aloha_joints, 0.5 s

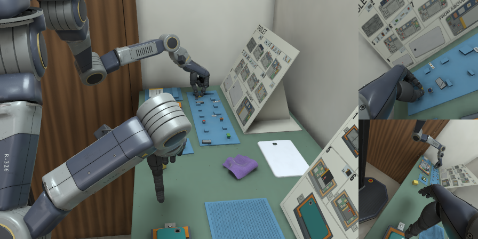R joints 83 33 -74 116 80 -105 -62, 318 -185 115, 0 9 -100, 3 100 9, 96, tips 15 -12 123, 21 106 124, 4 106 125, -13 107 122, -28 104 102. L joints 81 42 -62 76 47 -62 -17, 487 500 20, 0 0 -100, -99 -11 0, 0, tips 15 -37 125, 16 -55 126, 6 -44 72, -10 -40 64, -21 -39 57. Torso joints 582. Base. Camera 324 -816 559, 5 90 -44, 100 -7 -3
[1.415, 0.731, -1.076, 1.327, 0.812, -1.076, -0.298, 0.00, 0.015, -0.037, 0.125, 0.016, -0.055, 0.126, 0.006, -0.044, 0.072, -0.010, -0.040, 0.064, -0.021, -0.039, 0.057, 1.441, 0.583, -1.300, 2.019, 1.402, -1.827, -1.076, 1.00, 0.015, -0.012, 0.123, 0.021, 0.106, 0.124, 0.004, 0.106, 0.125, -0.013, 0.107, 0.122, -0.028, 0.104, 0.102, 0.582, 0.000, 0.000, 0.000]

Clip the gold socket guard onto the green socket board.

[1.418, 0.748, -1.063, 1.362, 0.816, -1.120, -0.278, 0.00, 0.017, -0.057, 0.118, 0.020, -0.037, 0.119, 0.006, -0.044, 0.066, -0.010, -0.040, 0.059, -0.021, -0.040, 0.053, 1.442, 0.583, -1.300, 2.021, 1.402, -1.827, -1.076, 1.00, 0.015, -0.012, 0.123, 0.021, 0.106, 0.124, 0.004, 0.106, 0.125, -0.013, 0.107, 0.122, -0.028, 0.104, 0.102, 0.582, 0.000, 0.000, 0.000]
